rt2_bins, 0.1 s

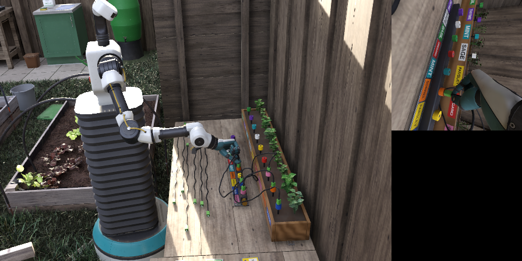R 540 -563 84, 53 -55 -64, 72 70 1, 0, tips 14 40 124, 18 56 126, 6 45 62, -10 42 56, -22 42 51. Base. Camera 119 -2049 1066, 14 87 -47, 98 -18 -6

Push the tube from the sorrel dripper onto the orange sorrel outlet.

0 128 128 128 128 128 128 255 128 128 128 128 128 128 128 128 128 128 128 128 128 128 128 128 128 128
